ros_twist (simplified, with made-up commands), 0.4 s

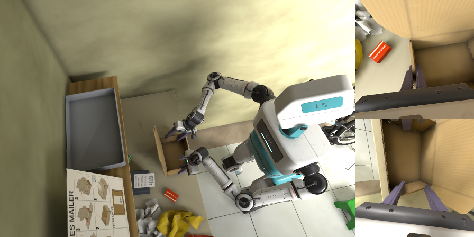R 524 -288 851, 50 -8 -86, 83 -22 51, 70. L 541 -90 805, 39 -5 -92, -10 -99 1, 8. Base. Camera 715 287 2235, -17 -44 -88, -95 32 2

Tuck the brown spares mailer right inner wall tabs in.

right_twist: {linear: {x: 0.000, y: -0.003, z: -0.042}, angular: {x: 0.00, y: 0.00, z: 0.00}}
right_gripper: {position: 0.070}
left_twist: {linear: {x: 0.000, y: 0.001, z: -0.003}, angular: {x: 0.00, y: 0.00, z: 0.00}}
left_gripper: {position: 0.000}
cmd_vel: {linear: {x: 0.000, y: 0.000}, angular: {z: 0.000}}
